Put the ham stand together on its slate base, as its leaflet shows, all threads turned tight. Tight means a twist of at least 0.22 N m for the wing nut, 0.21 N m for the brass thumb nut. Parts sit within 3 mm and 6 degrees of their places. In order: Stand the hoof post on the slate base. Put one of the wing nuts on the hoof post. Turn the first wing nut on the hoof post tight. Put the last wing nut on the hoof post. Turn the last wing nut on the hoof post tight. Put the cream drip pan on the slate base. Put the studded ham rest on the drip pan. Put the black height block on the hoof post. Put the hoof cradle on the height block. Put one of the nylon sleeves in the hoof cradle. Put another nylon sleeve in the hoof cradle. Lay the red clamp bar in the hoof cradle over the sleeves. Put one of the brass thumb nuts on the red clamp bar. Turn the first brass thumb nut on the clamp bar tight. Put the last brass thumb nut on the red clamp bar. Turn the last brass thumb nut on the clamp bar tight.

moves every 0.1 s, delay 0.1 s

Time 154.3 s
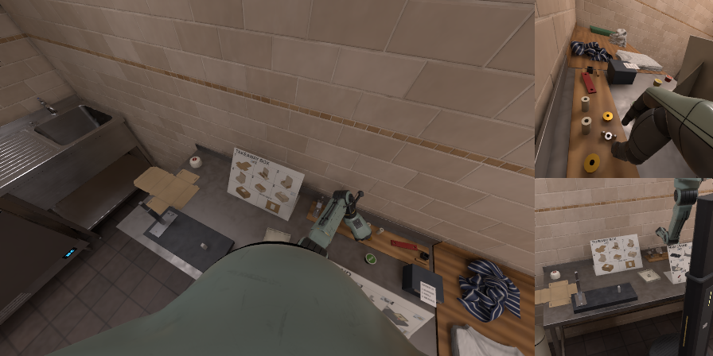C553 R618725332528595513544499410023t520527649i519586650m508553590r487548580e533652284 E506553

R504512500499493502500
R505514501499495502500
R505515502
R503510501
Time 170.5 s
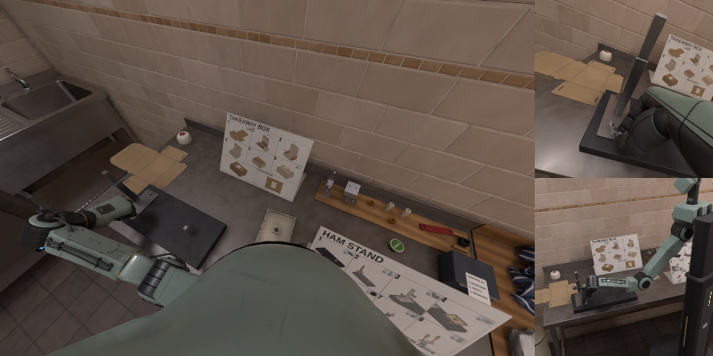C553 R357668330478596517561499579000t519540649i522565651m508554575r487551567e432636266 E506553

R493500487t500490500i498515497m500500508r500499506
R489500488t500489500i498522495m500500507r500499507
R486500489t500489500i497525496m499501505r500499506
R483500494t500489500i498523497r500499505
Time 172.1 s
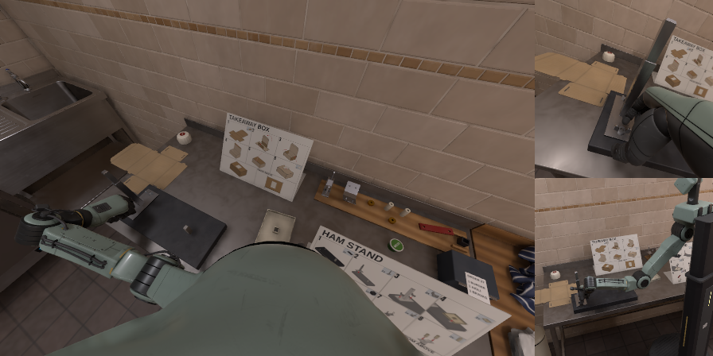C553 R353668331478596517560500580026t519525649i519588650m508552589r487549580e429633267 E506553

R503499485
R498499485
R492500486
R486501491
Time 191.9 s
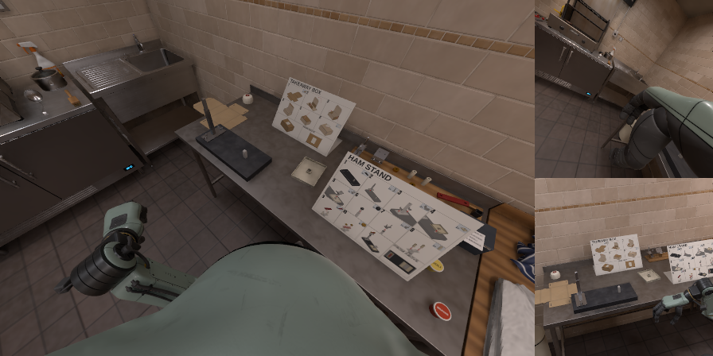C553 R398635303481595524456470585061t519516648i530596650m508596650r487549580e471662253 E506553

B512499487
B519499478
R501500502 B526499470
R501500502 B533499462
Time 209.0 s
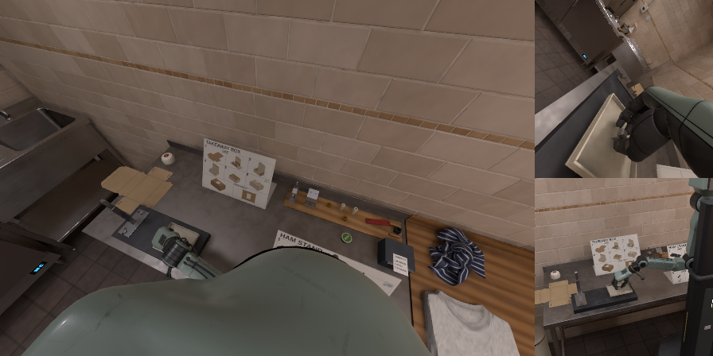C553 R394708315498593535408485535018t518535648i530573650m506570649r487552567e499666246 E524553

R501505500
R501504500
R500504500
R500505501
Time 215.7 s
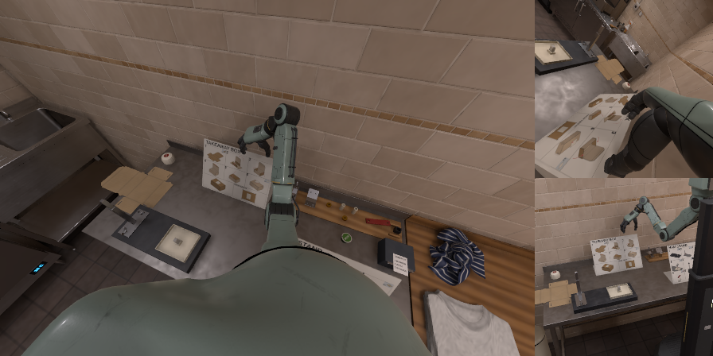C553 R490646396501598519403497525092t520500649i530611650m508612650r487549580e511639312 E524553

R552509500499502503500
R552512497499503503500
R551516495498503503500
R549519493498503502500
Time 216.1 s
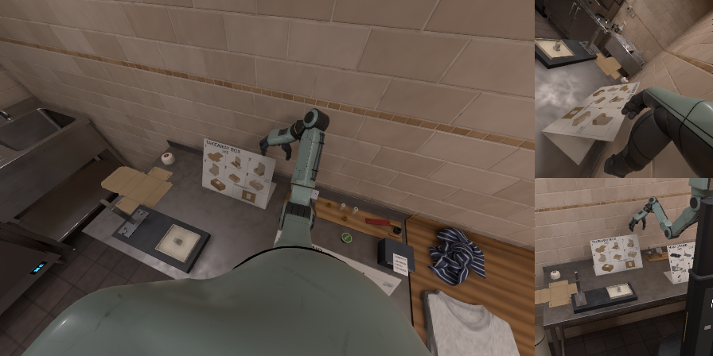C553 R514651395497598517405492529092t520500649i530611650m508612650r487549580e524638310 E524553

R546522490498503501500
R544525488497503500500
R542528486497502500500
R540531484496502499500
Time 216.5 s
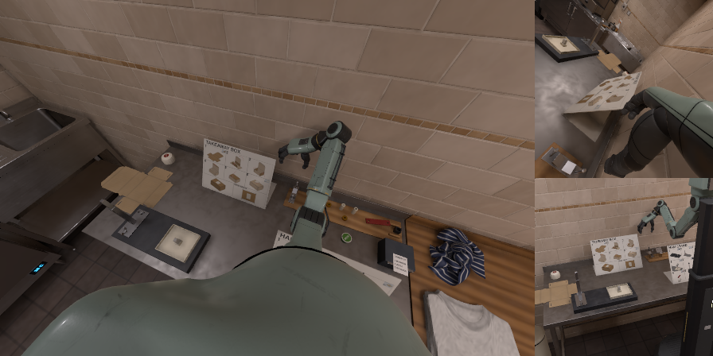C553 R534661391495599513406491533092t520500649i530611650m508612650r487549580e533639306 E524553

R537533483496502499500
R533535482496502499500
R531537481496501498500
R528540482496501498500
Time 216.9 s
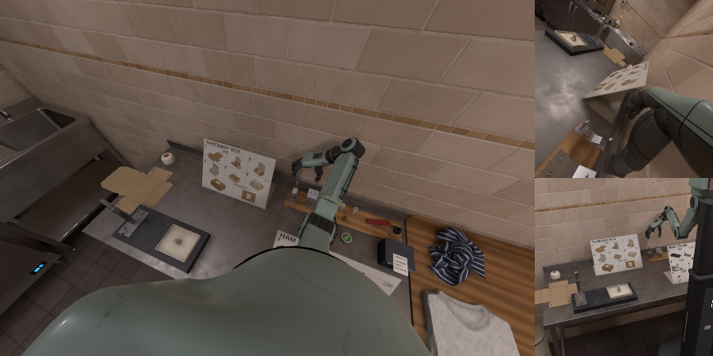C553 R550676382495600507407493536092t520500649i530611650m508612650r487549580e539640301 E524553

R524542482496501499500
R518542484496500499500
R513541488497499499500
R508534493
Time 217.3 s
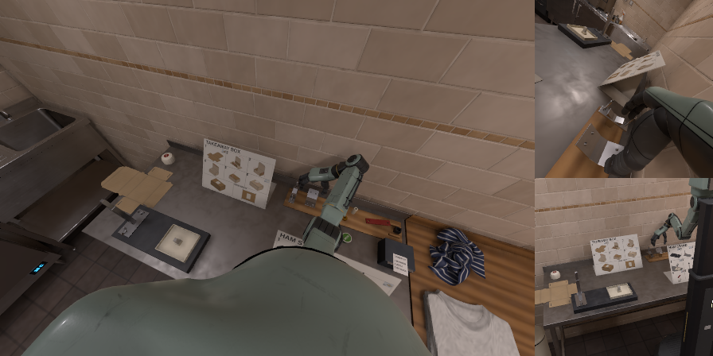C553 R559695375496600501407496536092t520500649i530611650m508612650r487549580e543641297 E524553

R503524498
R500514500
R500505500500500499500
hold
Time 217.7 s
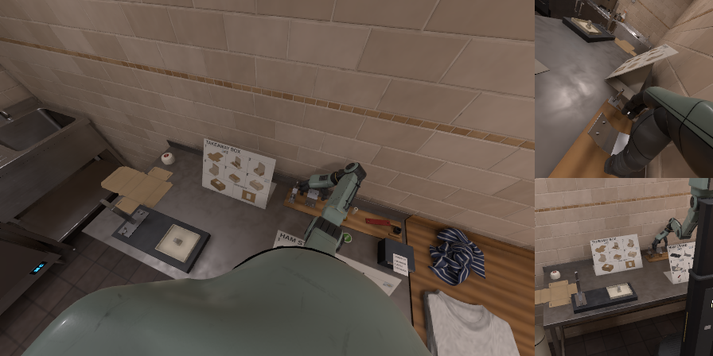C553 R561705374497600501407497536092t520500649i530611650m508612650r487549580e544641297 E524553

hold
R499506499500501500500t500501500i500499500m500499500
R500513499t500505500i500496500m500496500
R500517499i500495500m500495500
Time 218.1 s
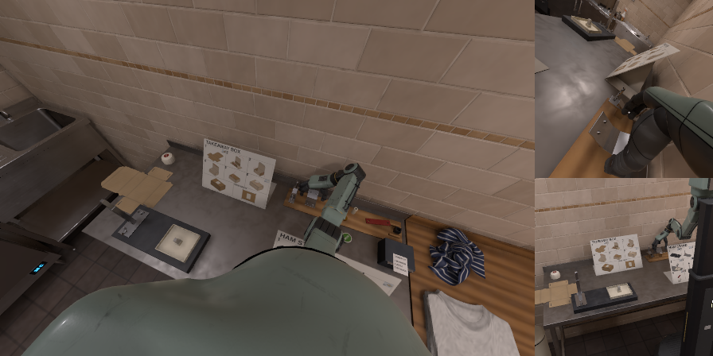C553 R561706373497600500407497537091t520501649i530611650m508611650r487549580e544641297 E524553

R500517500501500499500t500505500i500495500m500495500
R500516499t500505500i500495500m500495500
R499513499t500505500i500495500m500495500
R500507500t500505500i500495500m500495500
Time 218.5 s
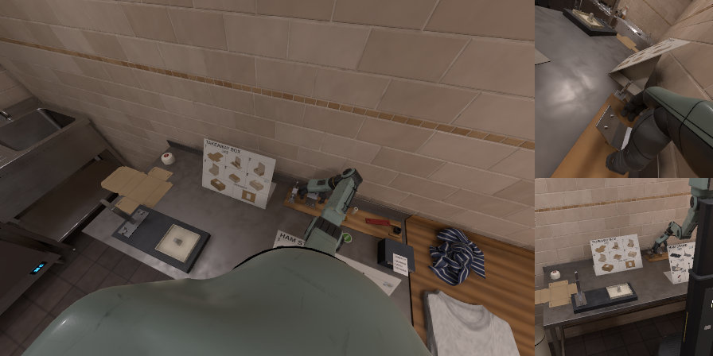C553 R561714373498600501407498537078t520507649i530604650m508605650r487549580e544641297 E524553

Rt500505500i501495500m500495500
Rt500504500i501495500m500495500
Rt500504500i500495500m500495500
Rt500504500i500495500m500495500
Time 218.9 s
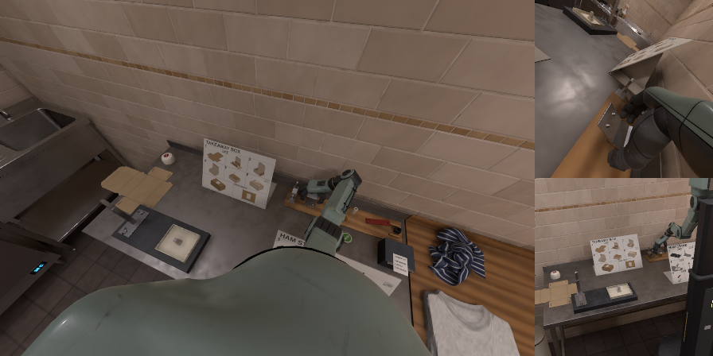C553 R561715373498600501407498537066t520513649i531598650m508599650r487549580e544641297 E524553

Rt500504500i500495500m500495500
Rt500504500i500495500m500495500
Rt500504500i500495500m500495500
Rt500504500i500495500m500495500
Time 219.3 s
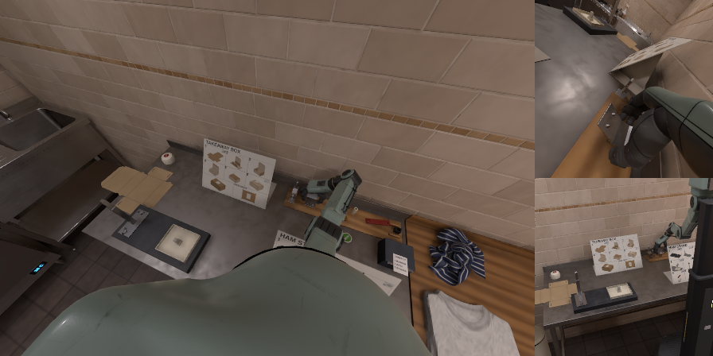C553 R561715373498600501407498537056t520517649i531592650m508592650r487549580e544641297 E524553

Rt500504500i499500500m500495500
Rt500504500i500498500m500498500
Rt501513498i499494499m500495498r500500497
Rt501522496i499489498m500491497r500500496
Rt501523496i499489498m500490497
R500498500t501524496i499487498m500488497r500500497
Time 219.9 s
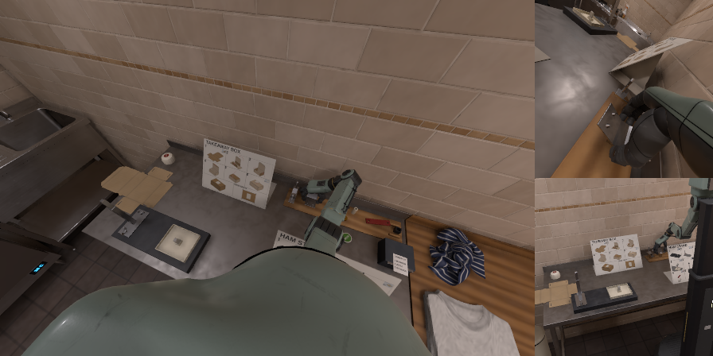C553 R561715373498600501407498537051t520520648i530590650m508590650r487549577e544641297 E524553

R500489500r500500497
R499478501r500500497
R497468503500501499500r500500497
R494461506r500501497
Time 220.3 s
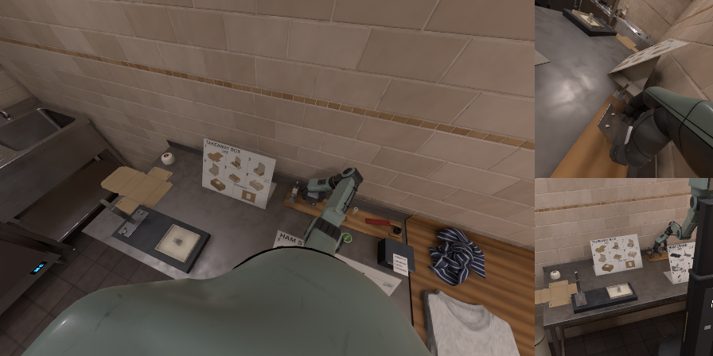C553 R561710373498600501407498537050t519520649i531589650m508590650r487549574e543642296 E524553

R489456513499501497500
R484453519499502495500r500501497
R479454521500503494500
R475455521501503494500
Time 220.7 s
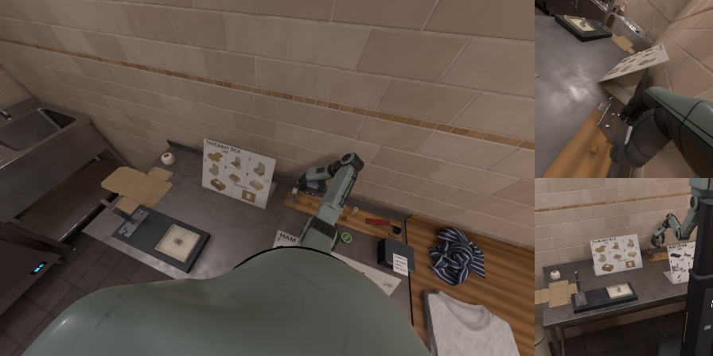C553 R557692379503600501408503539050t519520649i531589650m508589650r487550570e540642298 E524553

R471456521501503493500t502524495r500501498
R469457520502504493500
R466460518503504492500
R464461517503504491500
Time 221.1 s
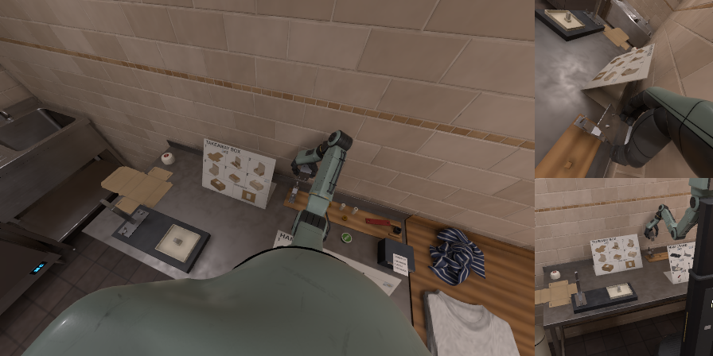C553 R545673388514599502411512544050t519520649i531589650m508590650r487551568e533640304 E524553

R460463514504504490500
R458465511505504490500
R454468507506505490500
R452471504507505491500
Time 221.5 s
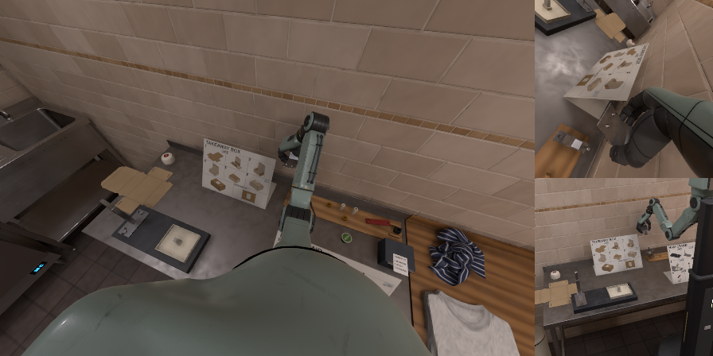C553 R529656394529595507417522551050t520520649i531589650m509590650r487551567e522639309 E524553

R450477499508504492500
R448482494508503493500
R447489487506503495500
R448495482505502497500
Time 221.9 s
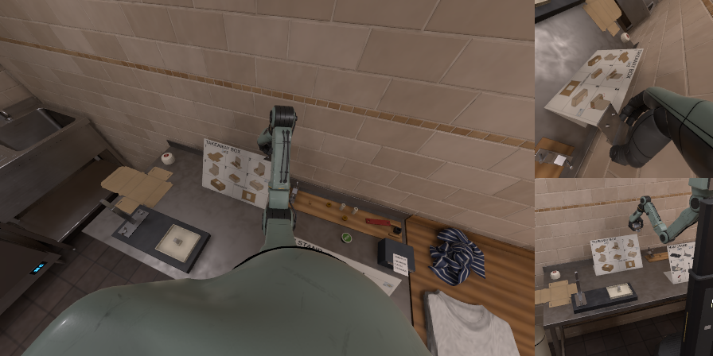C553 R507646395542590515423526559050t520520649i531589650m509590650r487551567e507642308 E524553

R450501478505501499500
R452507475504500501500
R455511473502499502500
R457513471501498503500
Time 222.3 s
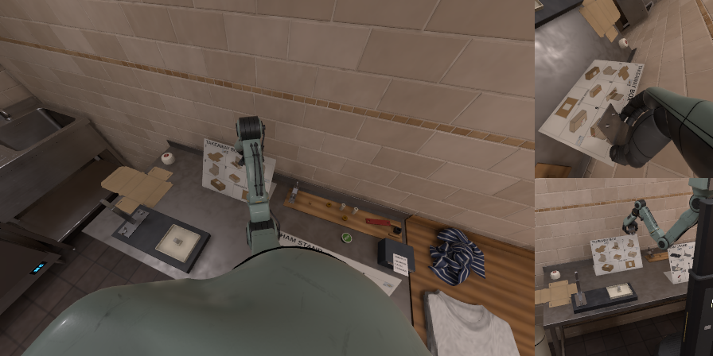C553 R485646386544587521425523563050t520520649i531589650m509590650r487551567e495648300 E524553

R458515469500497504500
R459516468499497504500
R461517467499497505500
R462518467498497506500
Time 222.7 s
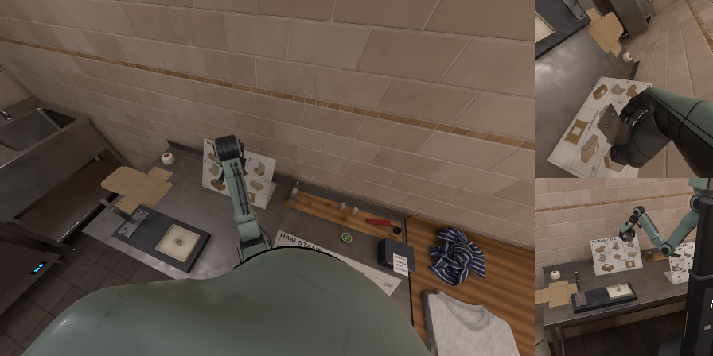C553 R465653373539589523422519560050t520520649i531589650m509590650r487551567e489654288 E524553

R463518467497496506500
R463519467497496507500t503524496m499488497r500501500
R462519468496496507500
R462519469495495507500
